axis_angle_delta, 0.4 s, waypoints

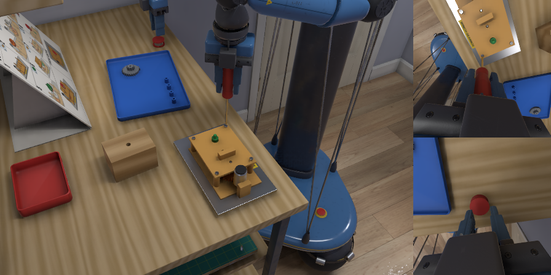R 20 -517 55, 0 0 -100, -69 -72 0, 30. L 384 -171 183, 0 0 -100, 19 -98 0, 27. Base. Camera 1045 14 723, -66 -23 -72, -34 94 0

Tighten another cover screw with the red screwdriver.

right position: 0.0 0.1 0.0; rotation: 0.33 -0.23 0.91 0.9
left position: 0.0 0.0 -0.6; rotation: 0.00 0.00 1.00 45.4; gripper: 0.0
base: 0.0 0.0 0.0
